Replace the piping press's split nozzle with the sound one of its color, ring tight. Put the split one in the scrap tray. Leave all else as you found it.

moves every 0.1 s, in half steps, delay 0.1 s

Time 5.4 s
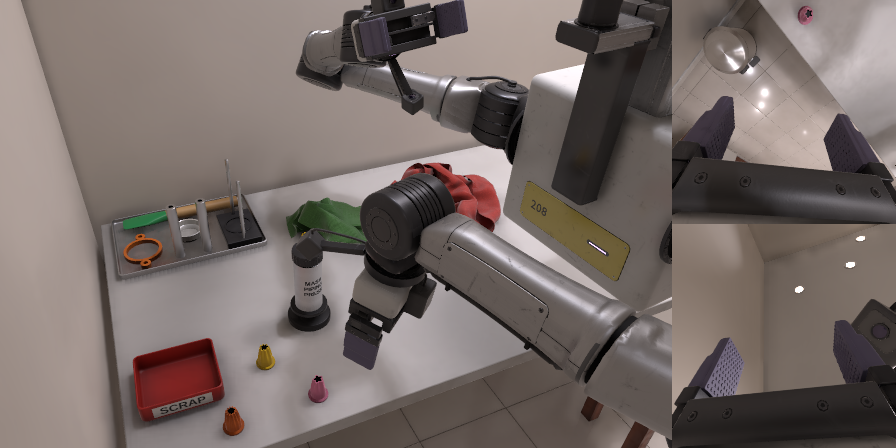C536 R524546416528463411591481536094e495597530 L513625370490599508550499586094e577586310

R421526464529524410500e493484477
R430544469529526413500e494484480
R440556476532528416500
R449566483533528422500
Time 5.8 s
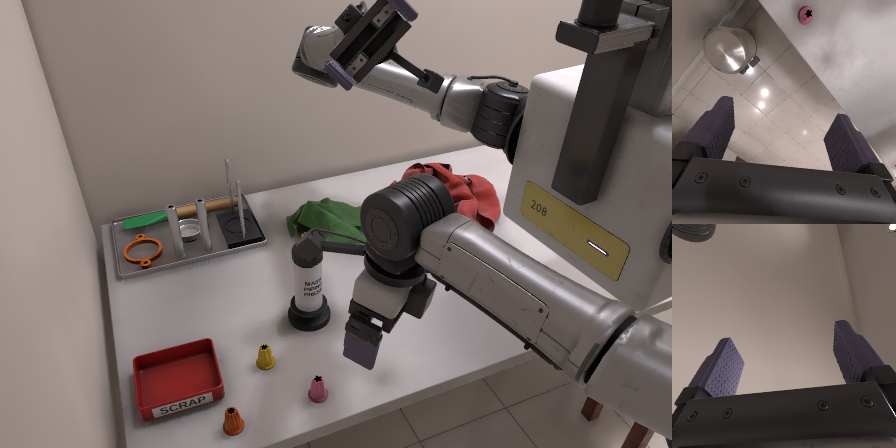C536 R508550408490476403562423513094e493593526 L513625370490599508550499586094e577586310

R459572491533528429500
R469574500535530435500
R480576506534530439500
R487572513535528446500
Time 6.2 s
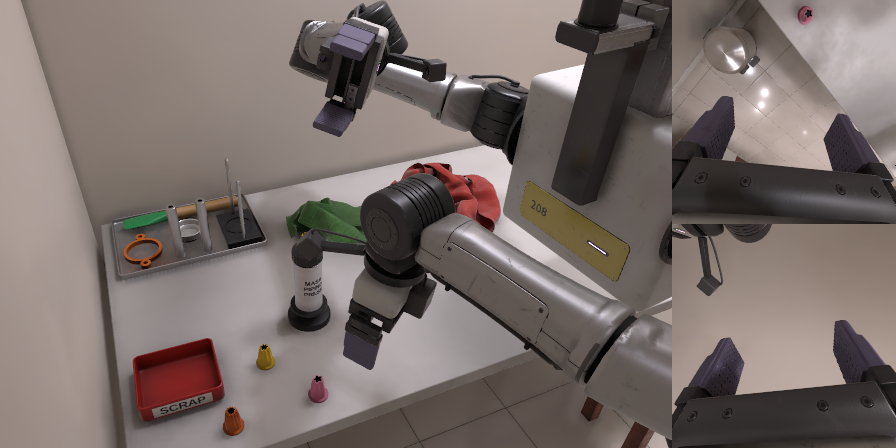C536 R499565406467512406514403482094e493589522 L513625370490599508550499586094e577586310

R493568519532526454500
R500562523531526460500
R505554526531524465500
R507546527527522470500
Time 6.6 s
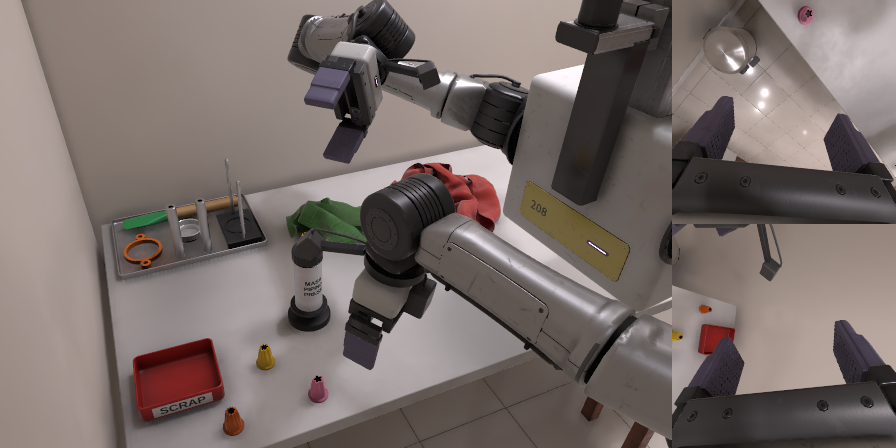C536 R498579410460546421476411461094e492586519 L513625370490599508550499586094e577586310

R507538527526520476500
R508532526522516478500
R508526521519514484500
R506520518514510488500
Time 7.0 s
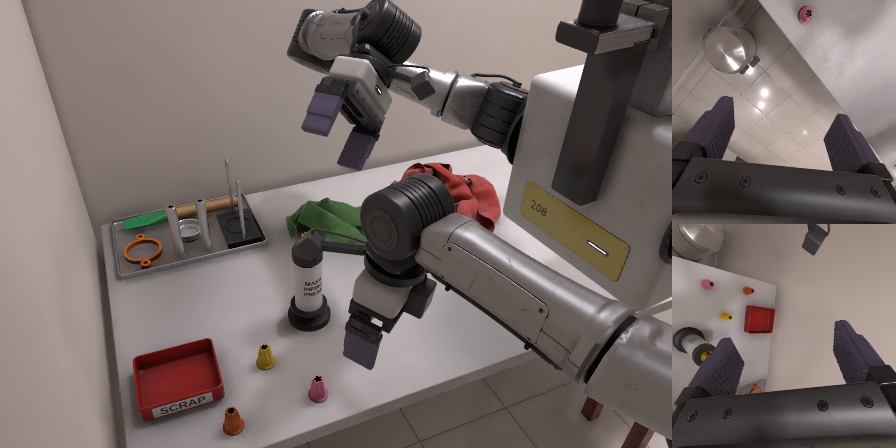C536 R499588415460567437454426451094e492583518 L513625370490599508550499586094e577586310

R504512512511508493500
R502508508508504495500
R502504504504502498500
hold
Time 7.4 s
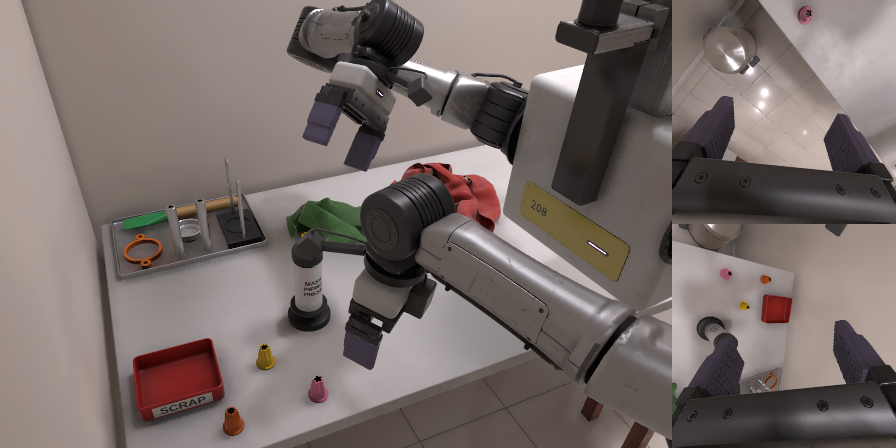C536 R500591418461574446446434448094e492582517 L513625370490599508550499586094e577586310

hold
R499502502501500498490 L494504506505506499500
R499508506503502495500 L486510515513514498500
R498516515506504490500 L473520530524528496500
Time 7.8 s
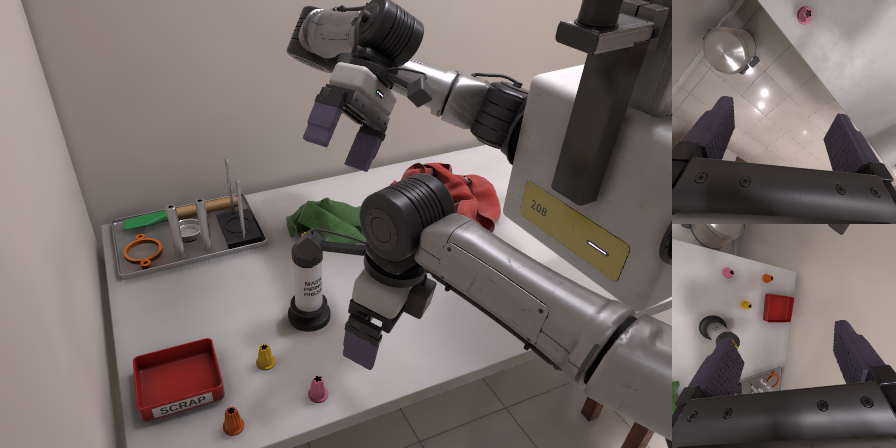C536 R500591419462575446446435447094e492582517 L513626371490599509551497586094e577587311

R496524523509506485500 L463528543534540497500
R494536529512508479500 L456532550540546499500
R492544533515510474500 L456532553544546501500
R489550533518512474500 L457530556546546505500
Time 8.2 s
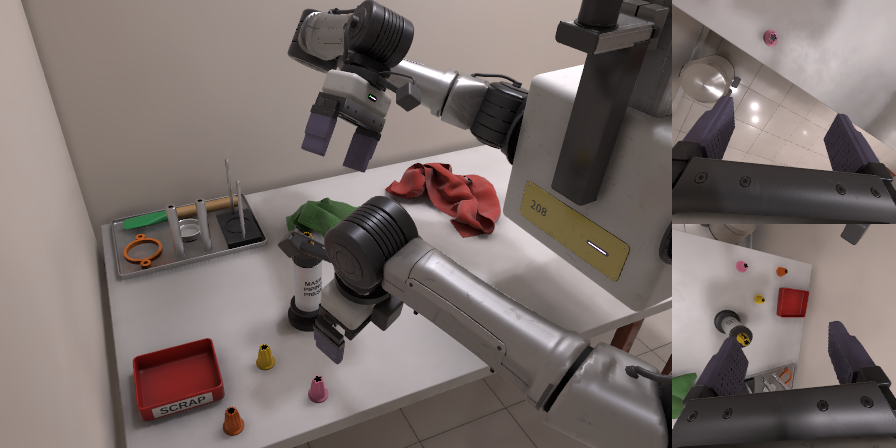C536 R500596423468582453437444446084e493584519 L506631378497595532571479567094e571597313

R487554534518512474500 L457528556549544508500
R484558530518514474500 L459524557551542512500
R482562529520514475500 L460522558552540515500
R480564525522514476500 L462520559552538518500
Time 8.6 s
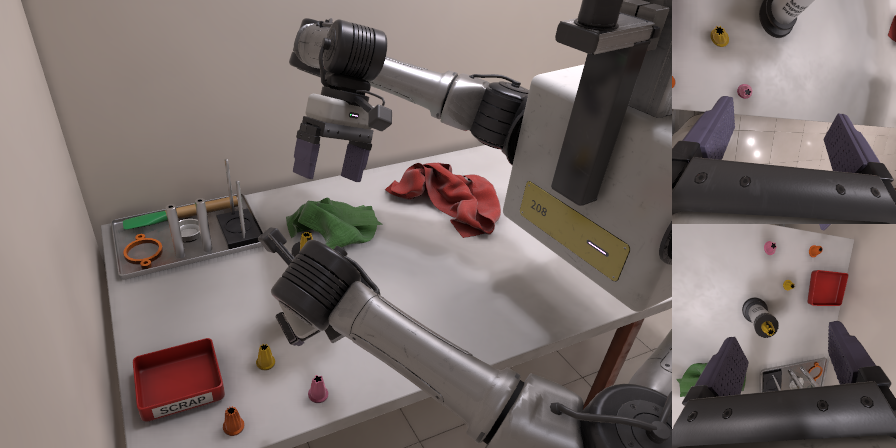C536 R497607429481592466424465446084e493589522 L497636390508578562589466532094e563613321

R477564523521512477500 L464520560553536520500
R477562519520512479500 L466518561554532523500
R478560517519512481500 L467516559553528525500
R480552514516510484500e495514492 L469512559553524525500
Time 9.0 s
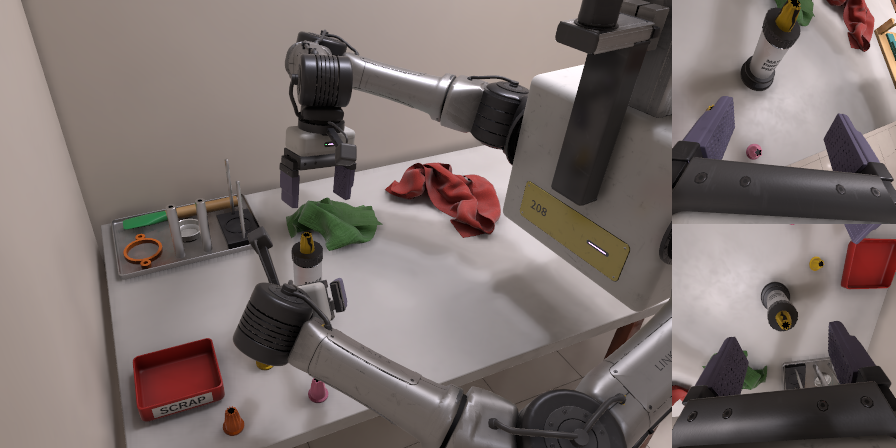C536 R492620434494598482415486450084e492594522 L489640402518552584597475495094e556629333

R482540510513508489500e497506493 L472510553548520524500
R487528506510506492500 L480508541538512518500
R492518502506504494500 L487504525525506513500
L494500510513502506500
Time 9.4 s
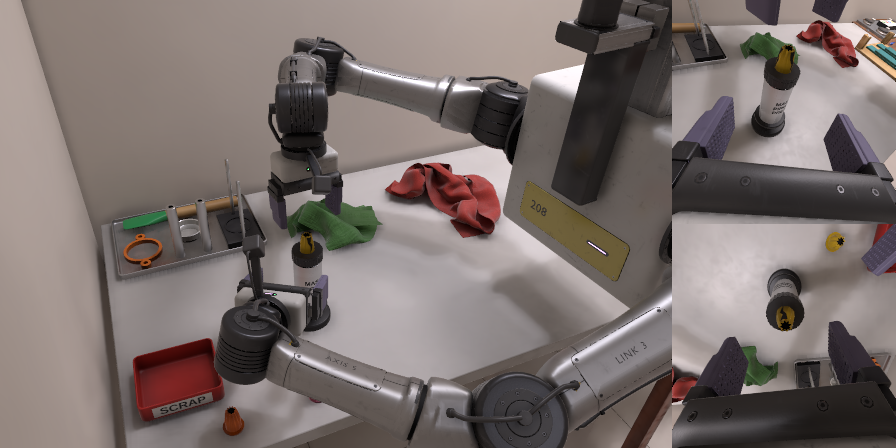C536 R489629437503600492411499455084e491597521 L483643413524525594597496476094e551638348

R498502499 L498500503503502502500
hold
hold
R501508498502500501500 L501512505502500501500
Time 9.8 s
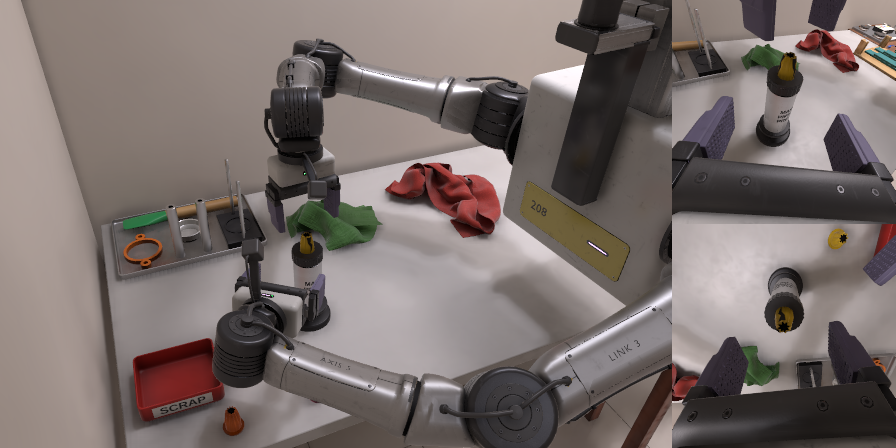C536 R488630437504600493411500455084e491597520 L482643414525521595597500474094e550639351

R501518498503500502482 L503528514504500500478
R503532499507500504500 L509552528508500498500
R503542499509500505500 L513568540510500495500
R504548498507500504500 L516574551512500496500
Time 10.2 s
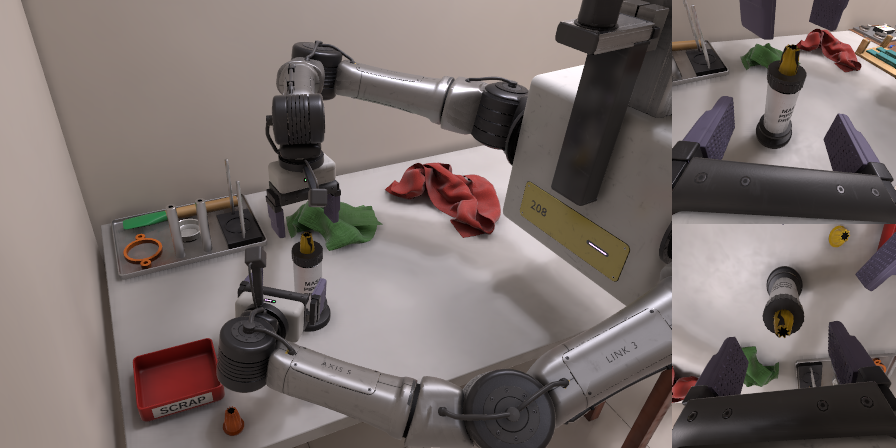C536 R488634436502600496410500455084e490598519 L483648417525518595597500474094e551643353

R501548498505500503500 L519568558514500497500
R500548500 L521556569511500497500
R500546500 L521542573507498497500
R500536500 L517522561
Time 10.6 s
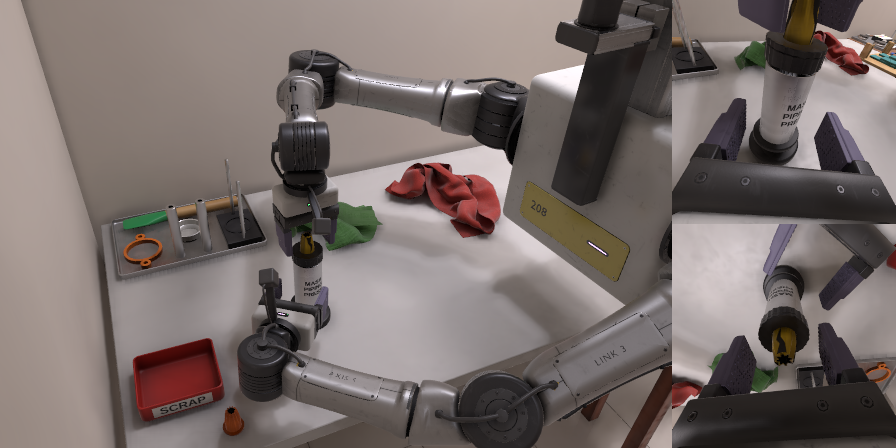C536 R489644436500600500411500455066e489602518 L487662429526508596597500474072e553653362

R500524500 L512510542
R498510499500500500500 L505502519
L501502505
R500500500
